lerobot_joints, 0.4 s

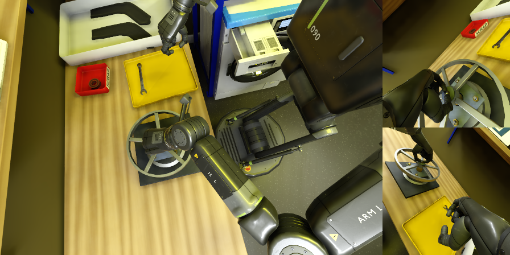R joints 105 75 -122 129 57 -44 44, 385 -253 189, 0 0 -100, 91 42 0, 13, tips 17 27 106, 18 67 108, 6 44 74, -10 40 66, -21 39 60. L joints 61 30 -79 99 31 -65 57, 518 53 121, 8 -2 -100, -95 29 -8, 2, tips 19 -35 106, 18 -58 108, 7 -45 63, -10 -42 56, -22 -42 51. Torso joints 373. Base. Camera 412 222 710, -2 -31 -95, -97 23 -6
{"right_j1.pos": 105.1, "right_j2.pos": 74.9, "right_j3.pos": -121.7, "right_j4.pos": 129.4, "right_j5.pos": 56.5, "right_j6.pos": -44.0, "right_j7.pos": 43.5, "right_grip.pos": 14, "right_thumb_x.pos": 17.3, "right_thumb_y.pos": 27.2, "right_thumb_z.pos": 106.3, "right_index_x.pos": 17.6, "right_index_y.pos": 66.7, "right_index_z.pos": 108.3, "right_middle_x.pos": 6.2, "right_middle_y.pos": 43.8, "right_middle_z.pos": 74.0, "right_ring_x.pos": -9.5, "right_ring_y.pos": 40.5, "right_ring_z.pos": 65.6, "right_little_x.pos": -21.4, "right_little_y.pos": 39.2, "right_little_z.pos": 59.6, "left_j1.pos": 61.2, "left_j2.pos": 30.3, "left_j3.pos": -78.6, "left_j4.pos": 99.1, "left_j5.pos": 31.0, "left_j6.pos": -64.7, "left_j7.pos": 57.1, "left_grip.pos": 2, "left_thumb_x.pos": 18.8, "left_thumb_y.pos": -34.9, "left_thumb_z.pos": 106.2, "left_index_x.pos": 18.2, "left_index_y.pos": -58.0, "left_index_z.pos": 108.4, "left_middle_x.pos": 6.6, "left_middle_y.pos": -45.2, "left_middle_z.pos": 62.8, "left_ring_x.pos": -10.0, "left_ring_y.pos": -42.2, "left_ring_z.pos": 56.2, "left_little_x.pos": -21.9, "left_little_y.pos": -41.7, "left_little_z.pos": 51.0, "t1.pos": 372.9, "forward.pos": 0.0, "left.pos": 0.0, "turn_left.pos": 0.0}

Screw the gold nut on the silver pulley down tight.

{"right_j1.pos": 105.1, "right_j2.pos": 74.9, "right_j3.pos": -121.7, "right_j4.pos": 129.4, "right_j5.pos": 56.6, "right_j6.pos": -44.0, "right_j7.pos": 43.5, "right_grip.pos": 14, "right_thumb_x.pos": 17.2, "right_thumb_y.pos": 27.1, "right_thumb_z.pos": 106.3, "right_index_x.pos": 17.6, "right_index_y.pos": 66.7, "right_index_z.pos": 108.2, "right_middle_x.pos": 6.2, "right_middle_y.pos": 43.8, "right_middle_z.pos": 74.1, "right_ring_x.pos": -9.5, "right_ring_y.pos": 40.4, "right_ring_z.pos": 65.6, "right_little_x.pos": -21.1, "right_little_y.pos": 39.1, "right_little_z.pos": 59.2, "left_j1.pos": 63.7, "left_j2.pos": 33.2, "left_j3.pos": -80.6, "left_j4.pos": 96.4, "left_j5.pos": 42.9, "left_j6.pos": -52.2, "left_j7.pos": 38.8, "left_grip.pos": 0, "left_thumb_x.pos": 20.5, "left_thumb_y.pos": -56.1, "left_thumb_z.pos": 91.7, "left_index_x.pos": 23.3, "left_index_y.pos": -36.8, "left_index_z.pos": 92.8, "left_middle_x.pos": 6.6, "left_middle_y.pos": -44.5, "left_middle_z.pos": 62.5, "left_ring_x.pos": -10.4, "left_ring_y.pos": -41.6, "left_ring_z.pos": 56.7, "left_little_x.pos": -21.4, "left_little_y.pos": -41.3, "left_little_z.pos": 51.0, "t1.pos": 372.6, "forward.pos": -0.1, "left.pos": -0.2, "turn_left.pos": 0.0}
